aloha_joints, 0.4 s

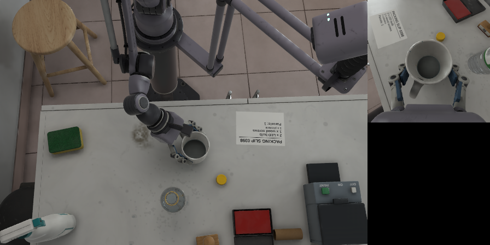R joints -38 23 163 41 75 106, 197 342 877, -19 65 -73, 96 28 0, 76. Camera 346 442 1820, -19 -18 -97, -68 73 0
[-0.659, 0.404, 2.851, 0.710, 1.316, 1.851, 0.72]

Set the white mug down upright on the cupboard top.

[-0.661, 0.401, 2.849, 0.709, 1.315, 1.852, 1.00]
